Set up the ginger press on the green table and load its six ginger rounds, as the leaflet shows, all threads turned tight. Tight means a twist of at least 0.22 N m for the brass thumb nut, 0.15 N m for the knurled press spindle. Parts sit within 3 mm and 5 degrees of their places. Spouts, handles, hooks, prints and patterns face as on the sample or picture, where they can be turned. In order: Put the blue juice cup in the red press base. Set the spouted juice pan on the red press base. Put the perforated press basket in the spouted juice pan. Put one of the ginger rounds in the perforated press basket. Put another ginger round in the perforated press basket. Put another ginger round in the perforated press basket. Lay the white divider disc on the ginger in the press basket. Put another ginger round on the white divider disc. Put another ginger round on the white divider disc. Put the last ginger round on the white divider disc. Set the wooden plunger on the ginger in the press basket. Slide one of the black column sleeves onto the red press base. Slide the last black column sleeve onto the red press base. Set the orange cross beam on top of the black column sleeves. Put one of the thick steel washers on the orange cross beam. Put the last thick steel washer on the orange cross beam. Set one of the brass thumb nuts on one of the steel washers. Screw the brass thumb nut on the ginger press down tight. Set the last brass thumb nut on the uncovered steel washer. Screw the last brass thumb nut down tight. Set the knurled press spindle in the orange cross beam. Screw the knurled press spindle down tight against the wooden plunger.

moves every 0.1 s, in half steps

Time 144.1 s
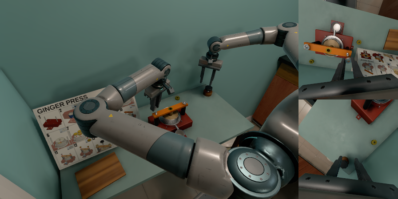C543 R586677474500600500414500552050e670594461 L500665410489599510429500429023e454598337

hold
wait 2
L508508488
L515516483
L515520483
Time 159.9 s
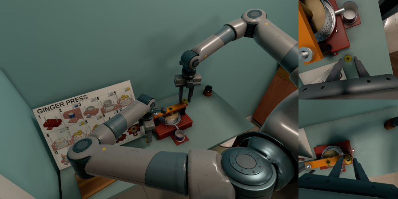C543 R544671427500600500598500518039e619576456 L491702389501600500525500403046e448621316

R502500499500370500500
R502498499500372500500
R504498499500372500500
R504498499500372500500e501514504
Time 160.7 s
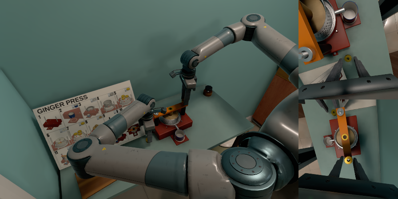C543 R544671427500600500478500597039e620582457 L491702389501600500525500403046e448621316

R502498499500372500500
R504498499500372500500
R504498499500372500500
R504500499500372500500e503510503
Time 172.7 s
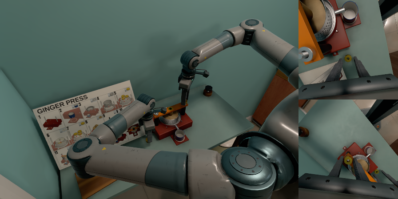C543 R544672427500600500454500411040e621587459 L491702389501600500525500403046e448621316

R504500499500606500500e497496499
R504500499500628500500
R504500499500632500500
R504500499500632500495e497490497
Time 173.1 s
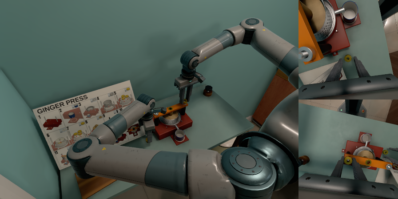C543 R544672427500600500407500463032e621586458 L491702389501600500525500403046e448621316

R504500499500632500500
R504500499500632500500
R504500499500632500500
R504500499500632500500
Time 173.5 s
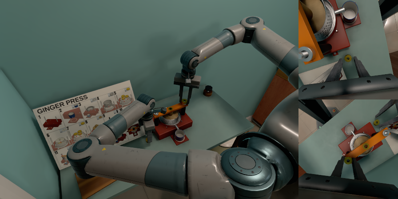C543 R544672427500600500410500543032e621584458 L491702389501600500525500403046e448621316

R504500499500632500500e495492498
R504500499500632500500
R504500499500632500500
R506500498500632500500e497490497
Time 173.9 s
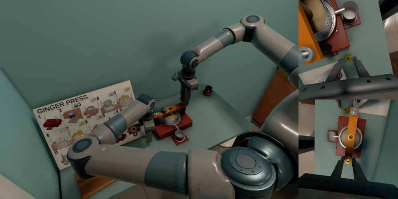C543 R543672427500600500470500595032e620583458 L491702389501600500525500403046e448621317

R506500498500632500500
R506500498500632500500
R506500498500632500500
R506500498500630500500e494488496
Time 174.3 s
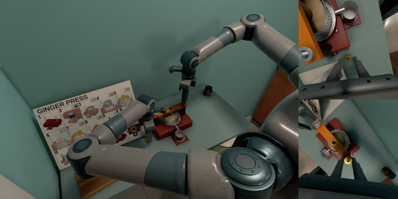C543 R543672427500600500550500587032e620581457 L491702389501600500525500403046e448621316

R506500498500630500500
R506500498500632500500
R505500496498632501500
R505500496498632501500e494488496
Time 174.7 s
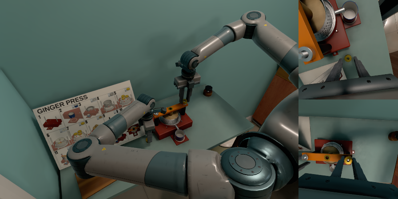C543 R544672427500600500597500523032e619578456 L491702389501600500525500403046e448621316

R505500496498632501500
R503500497500624500500
R503500497500586500500
R503500497500542500500
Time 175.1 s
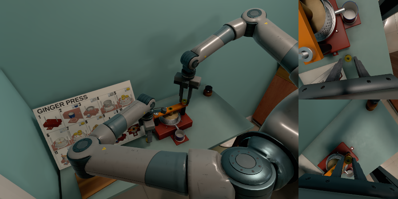C543 R544672427500600500587500451032e619575456 L491702389501600500525500403046e448621317

hold
hold
hold
R504498499500500500500
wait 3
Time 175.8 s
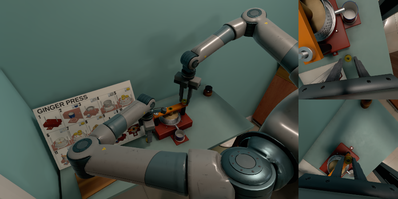C543 R544672427500600500584500446032e619575456 L491702389501600500525500403046e448621316

R504498499500500500500
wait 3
R504498499500458500510
R503498497500416500508
R502498499500384500500
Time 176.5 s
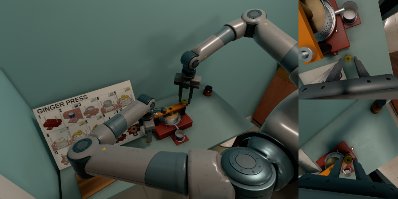C543 R544672427500600500597500475040e619576456 L491702389501600500525500403046e448621316

R502500499500374500500
R502500499500370500500e499516503
R502500499500368500500
R502498499500368500500
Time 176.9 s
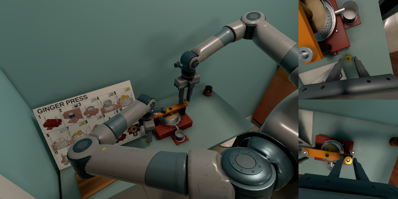C543 R544672427500600500585500553040e619579457 L491702389501600500525500403046e448621317

R504498499500368500500
R503498497500368500500e499514503
R504498499500368500500
R502498499500368500500
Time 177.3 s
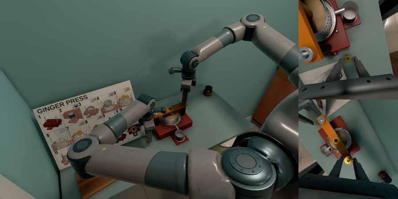C543 R544672427500600500519500598040e620581457 L491702389501600500525500403046e448621316

R502498499500368500500
R502500499500368500500e501510502
R504500499500368500500
R504498499500368500500
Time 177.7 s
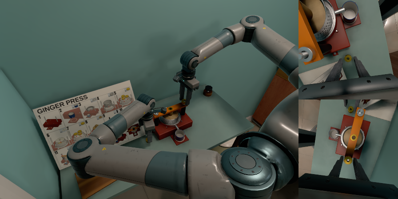C543 R544672427500600500440500580040e620583458 L491702389501600500525500403046e448621317

R504498499500368500500
R502498499500368500500e501510502
R502498499500370500500
R502498499500370500500
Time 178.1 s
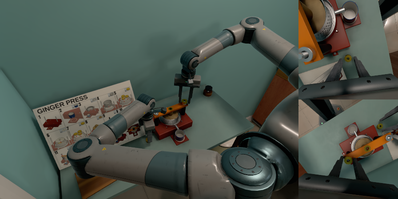C543 R544672427500600500401500511040e620585458 L491702389501600500525500403046e448621317

R502498499500368500500
R502500499500368500500e501510502
R502498499500368500500
R504498499500368500500
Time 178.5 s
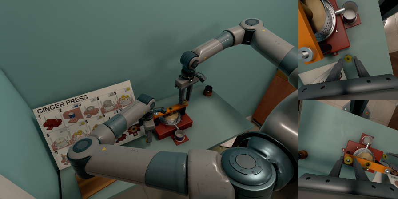C543 R544672427500600500424500435040e621587458 L491702389500600500525500403046e448621317

R504498499500374500500
R504498499500442500500
R502498499500530500489e497494499
R502498499500600500500
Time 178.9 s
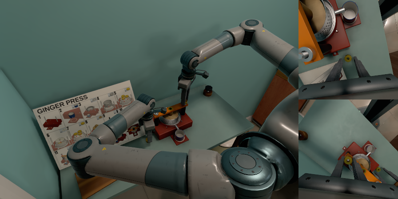C543 R544672427500600500441500420032e621588459 L491702389501600500525500403046e448621317

R502498499500626500500
R502498499500632500500
R502498499500632500496
R502498499500632500500e495492498
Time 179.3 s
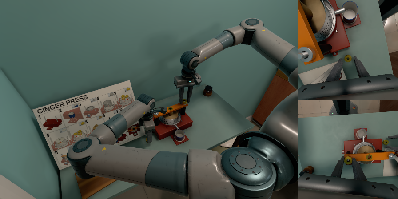C543 R544672427500600500401500488032e621587458 L491702389501600500525500403046e448621317

R502498499500632500500
R502498499500632500500
R504498499500632500500e497490497
R504498499500632500500
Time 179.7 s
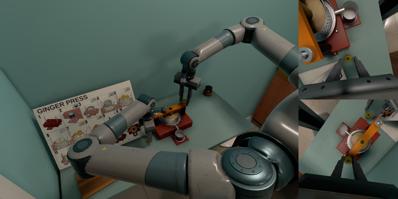C543 R544672427500600500424500565032e621585458 L491702389501600500525500403046e448621317

R504498499500632500500
R504498499500632500500
R504498499500632500500e495492498
R504498499500632500500
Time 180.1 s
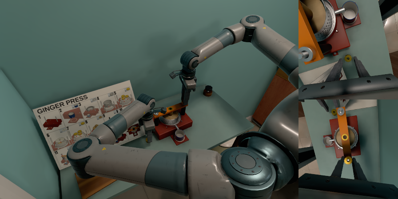C543 R544672427500600500496500600032e620583458 L491702389501600500525500403046e448621317

R504498499500632500500
R504498499500632500500e494490496
R504498499500632500500
R504498499500632500500
